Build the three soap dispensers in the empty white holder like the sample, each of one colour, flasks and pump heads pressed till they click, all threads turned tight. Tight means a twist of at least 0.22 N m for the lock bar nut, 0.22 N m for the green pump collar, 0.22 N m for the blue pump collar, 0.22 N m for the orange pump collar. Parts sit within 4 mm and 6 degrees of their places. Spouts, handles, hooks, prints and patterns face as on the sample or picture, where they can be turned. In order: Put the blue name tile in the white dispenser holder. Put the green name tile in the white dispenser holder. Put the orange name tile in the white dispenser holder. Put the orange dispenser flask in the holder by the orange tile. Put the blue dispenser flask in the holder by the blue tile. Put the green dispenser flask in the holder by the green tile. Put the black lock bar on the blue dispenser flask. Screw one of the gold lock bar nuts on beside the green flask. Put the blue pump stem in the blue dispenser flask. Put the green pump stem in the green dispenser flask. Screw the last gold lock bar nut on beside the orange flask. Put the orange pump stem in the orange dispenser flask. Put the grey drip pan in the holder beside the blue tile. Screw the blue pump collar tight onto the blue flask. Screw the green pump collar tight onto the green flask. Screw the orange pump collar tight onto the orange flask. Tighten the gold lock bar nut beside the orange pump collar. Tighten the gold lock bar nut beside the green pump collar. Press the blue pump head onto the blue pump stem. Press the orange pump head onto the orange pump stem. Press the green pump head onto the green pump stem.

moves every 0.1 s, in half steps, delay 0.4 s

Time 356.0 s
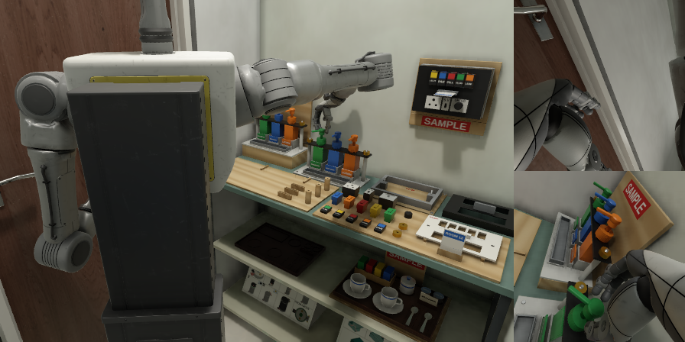C522 R570602615500600499456501590037t514524634i526578635m507577635r489543571e583530508 L367541471468410470594465506104t509510633i525388635m506387635r489387631e377629434

R497498496t500508498i500496499m500497499r500500499
Rt502520493i499492497m500493496r500500497
Rt504533486i497486494m499487493
Rt504535485i497484494m499485493r500500497
Rt504535485i497482494m499483493r500500497
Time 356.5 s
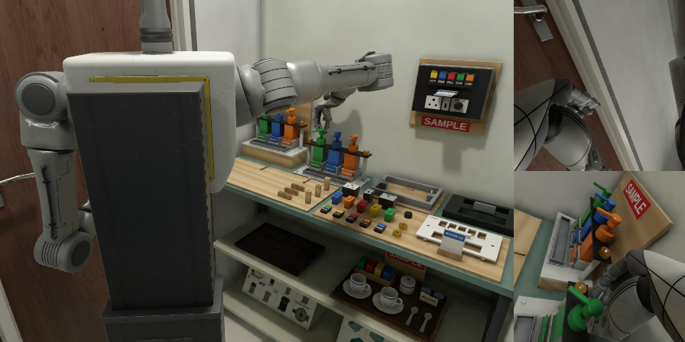C522 R570602615500600499456501590022t515531634i526570636m507570635r489543571e583530508 L367541471468410470594465506104t509510633i525388635m506387635r489387631e377629434

R496498498t504535485i498481494r500500497
R496500498t504535484r500500497
R496502498t504535484r500501497
R498504499500492500500t504535484r500501497
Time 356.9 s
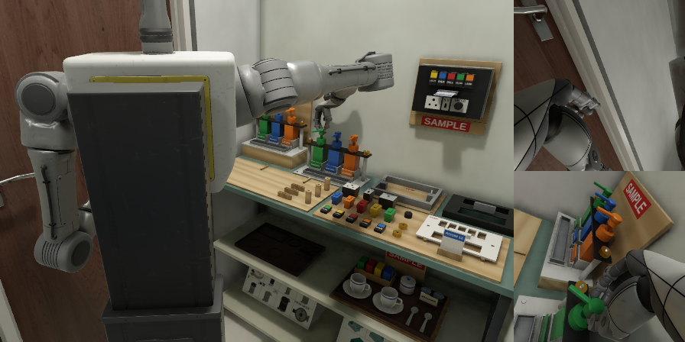C522 R570602614500600499456501590019t516534633i525569635m506569634r489543568e583530508 L367541471468410470594465506104t509510633i525388635m506387635r489387631e377629434

R498506499500478500500t503535484r500501497
R496508498500468500500t503535484i496482493
R496508498500464500500t503535484r500501498
R496508498500462500500t503534484
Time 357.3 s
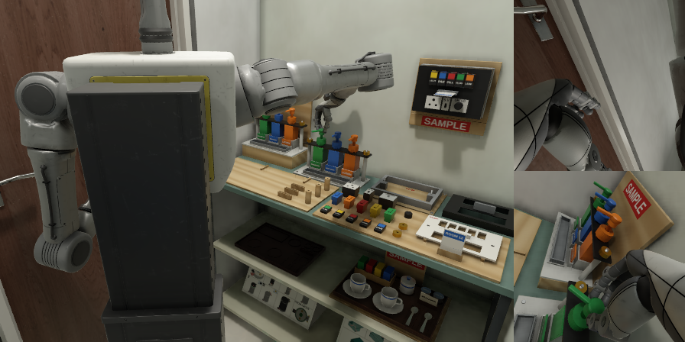C522 R570602615500600499456501590018t516534633i527568635m506568634r489544565e583530508 L367541471468410470594465506104t509510633i525388635m506387635r489387631e377629434

R498508499500462500500t503535484m500485493r500501499
R496508498498462499500t503535484r500501499
R496506498498462499500t503534485
R495508497500470500500t503534485e459510541
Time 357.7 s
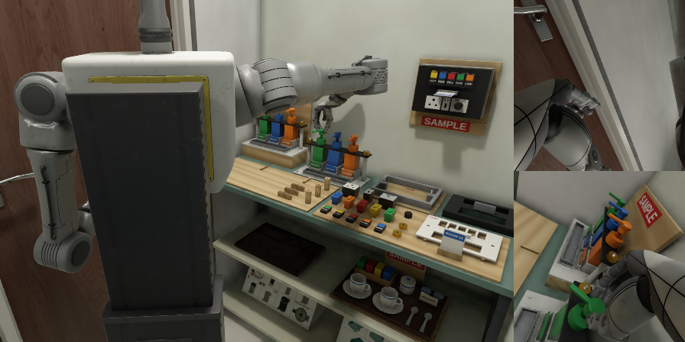C522 R570602615500600500439500579018t516534633i526569635m506568634r489545562e581534512 L367541470468410470594465506104t509510633i525388635m506387635r489387631e377629435

R491508495t503534485e481502517
R489508494t503535485
R491508495498498499500t503535485
Rt503535485
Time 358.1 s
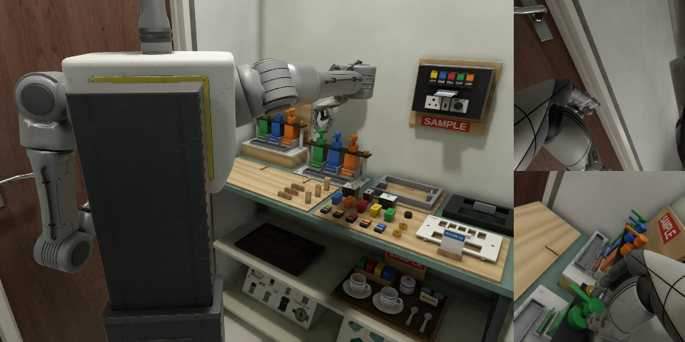C522 R570602615500600500420500560018t516534633i525569635m506568634r489546560e573538519 L367541471468410470594465506104t509510633i525388635m506387635r489387631e377629435

Rt503535485
Rt503535485
R493508496t503535485m500485494
R497506496t502535485
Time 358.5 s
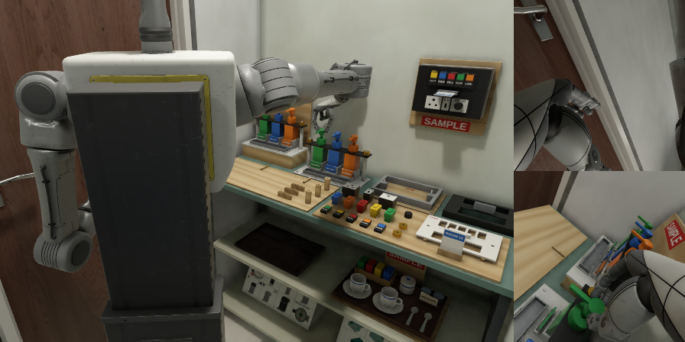C522 R570602615500600500416500555018t516534633i525569635m506568634r489546560e572537521 L367541471468410470594465506104t509510633i525388635m506387635r489387631e377628434

R497504496t501519494i499491497m500492497
R496504498t500499500i500499500m499500500
Ri500501500
R497504496m500501500
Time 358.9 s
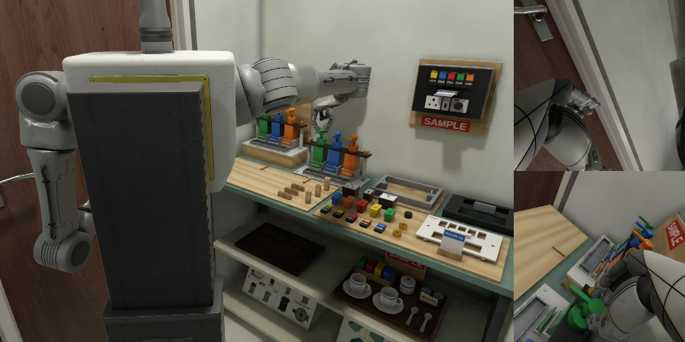C522 R570602615500600500416500555018t516534633i525569635m507568634r489546560e571537521 L367541471468410470594465506104t509510633i525388635m506387635r489387631e377628434

Rt500501500i500501500
Rt500500499i500501500m500502500
Rt499496500i500505500m500505500r500500501
Rt499493500i499508500m500508500r500498505
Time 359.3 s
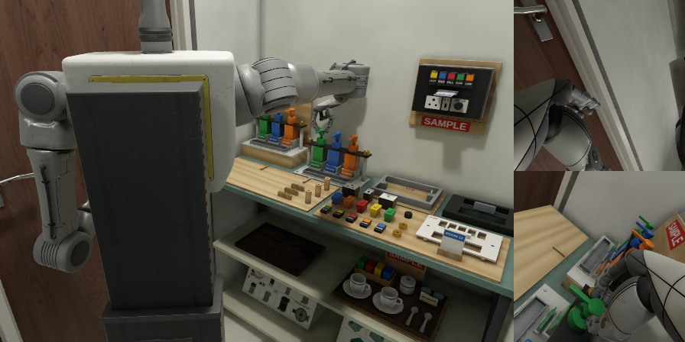C522 R570603615500600500416500554022t515531634i526570635m506569634r489546560e571537521 L367541471468410470594465506104t509510633i525388635m506387635r489387631e377628434

Ri500506501m501507501r500499506
Rt499497501i500502501m501503501r500499506
Ri500499500r500499506
Rr500499505
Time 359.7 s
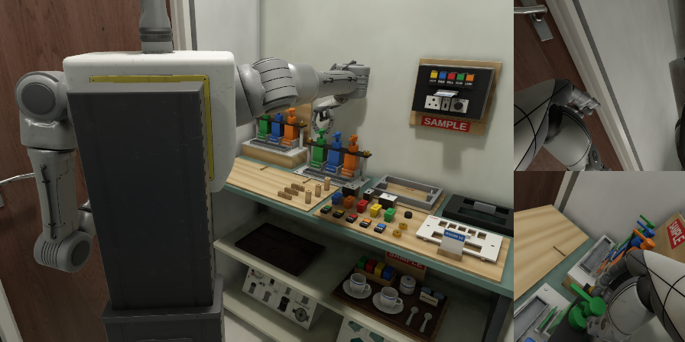C522 R570603615500600500416500554028t515529633i526573635m506572634r489546561e571537521 L367540471468410470594465506104t509510633i525388635m506387635r489387631e377628434

hold
hold
hold
R497496496
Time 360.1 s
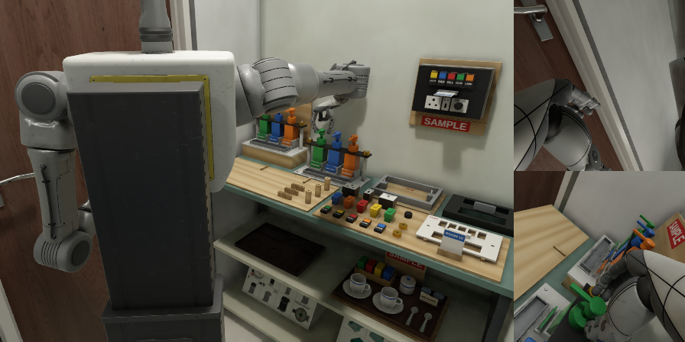C522 R570603615500600500416500554036t514524634i525577636m507577635r489544569e571537521 L367541471468410470594465506104t509510633i525388635m506387635r489387631e377628434

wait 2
R497482496
R497466496t500499499i500502500m500501500
R496454491500506500500t499496499i500505500m500505500
R496450482500512500500t499492500i500508500m500508500
R501450457503522499500t498490500i500510500m500510500
R499458431502528501500t498489500i500511500m500511500e575448405
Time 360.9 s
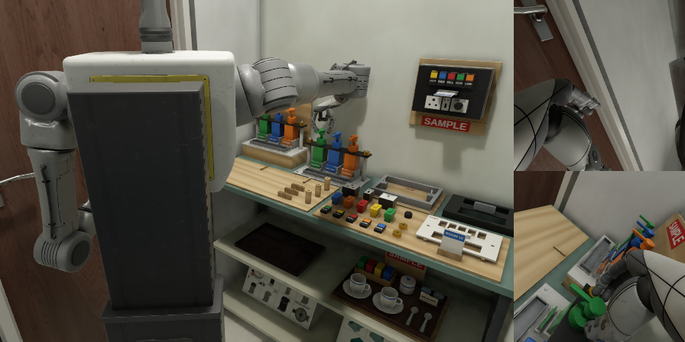C522 R570602615500600500416500554036t514524635i525576635m507577635r489544571e571537521 L367541471468410470594465506104t509510633i525388635m506387635r489387631e377628434

R498468408501532503500t498489500i500511500m500511500
R498478401499534502500t498489500i500511500m500511500
R499482399499536502500t498489500i500511500m500511500
R499484399499536502500t498489500i500511500m500511500
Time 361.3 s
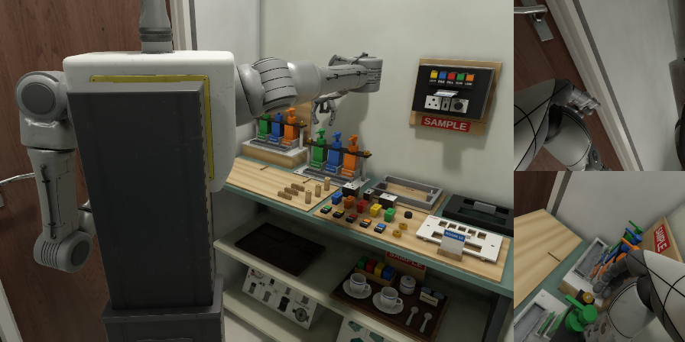C522 R570591609501600500423501564054t513516634i525586635m507586635r489544571e585527506 L367541471468410470594465506104t509510633i525388635m506387635r489387631e377629434

R499484399499534502500t498488499i500510500m500511500
R496484400501534503500t498489499m500511500
R496484400501536503500t499493499i500506500
R498486401499536502500i500504500
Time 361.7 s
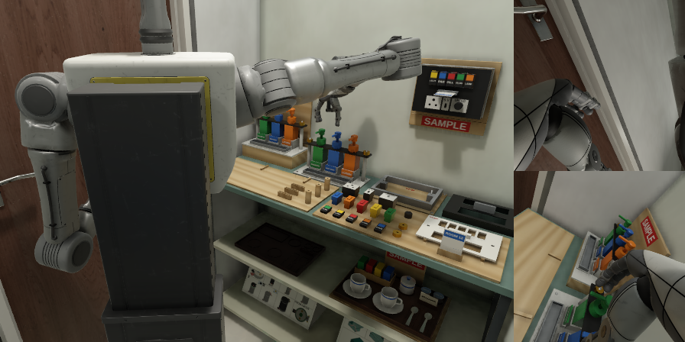C522 R571587591501600500440500580078t511504634i525598635m507598635r489544571e594517487 L367540471468410470594465506104t509510633i525388635m506387635r489387631e377629435

R497492405499532502500
R496502416499530502500i500501500
R496514441499524502500
R498522467499516502500
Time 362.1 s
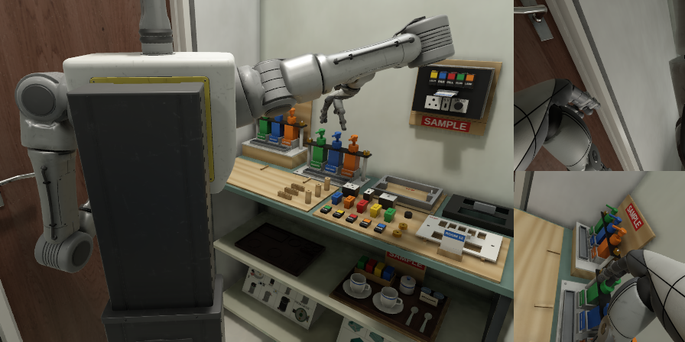C522 R571584570500600501463499593104t509490633i525609635m507612636r489544571e599506464 L367541471468410470594465506104t509510633i525388635m506387635r489387631e377629435

R499516486
R497506496500502500500
hold
hold
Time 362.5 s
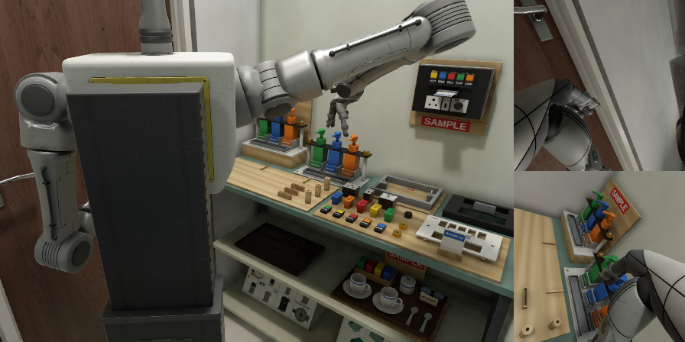C522 R571584552500600501484499599104t509490633i525612635m507613635r489544571e597498449 L367541470468410469594465506104t509510633i525388635m506387635r489387631e377629435

hold
hold
hold
hold
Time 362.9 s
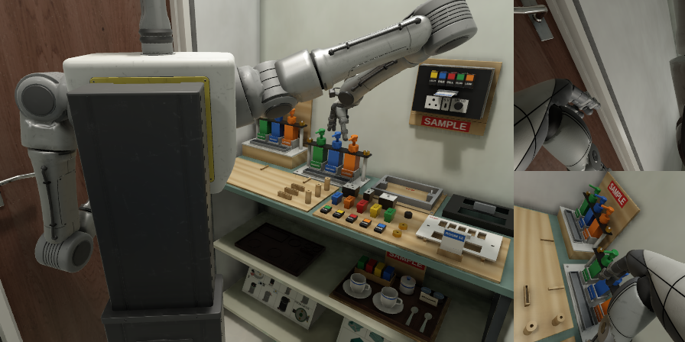C522 R571587551500600501488499599104t509490633i526613635m507613635r489544571e597498449 L367541471468410470594465506104t509510633i525388635m506387635r489387631e377629435

hold
hold
hold
hold
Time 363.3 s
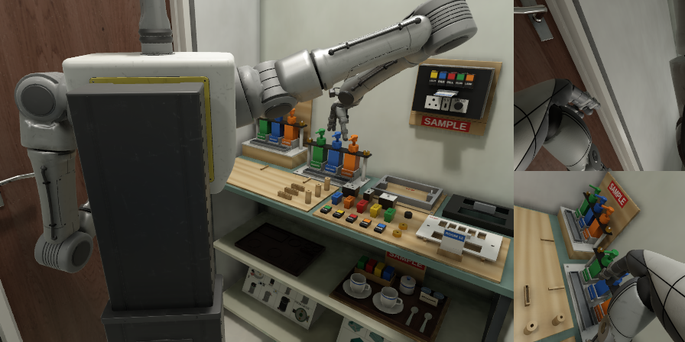C522 R571587551500600501487499599104t509490633i526613635m507613635r489544571e597498449 L367541471468410470594465506104t509510633i525388635m506387635r489387631e377629435

hold
hold
hold
hold
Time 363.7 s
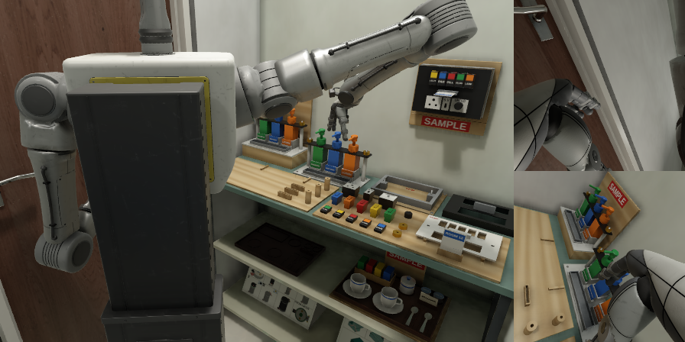C522 R571587551500600501487499599104t509490633i526613635m507613635r489544571e597498449 L367541471468410470594465506104t509510633i525388635m506387635r489387631e377629435

done
